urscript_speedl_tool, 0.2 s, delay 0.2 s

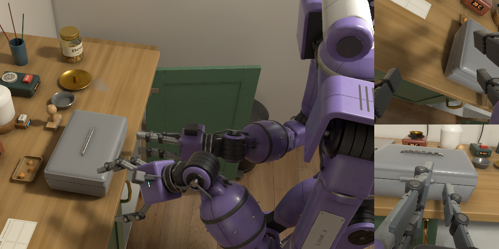R -58 916 840, -99 9 14, 15 14 98, 22. L -116 876 625, -78 60 16, -26 -56 79, 107. Camera 1377, 5 71 70, 100 -7 0

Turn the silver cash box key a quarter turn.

speedl(in_tool([-0.057, -0.054, -0.026, 0.03, 0.11, -0.19]), a=5) # right
rq_move(211) # right
speedl(in_tool([0.002, -0.028, -0.032, -0.03, 0.03, 0.11]), a=5) # left
rq_move(43) # left
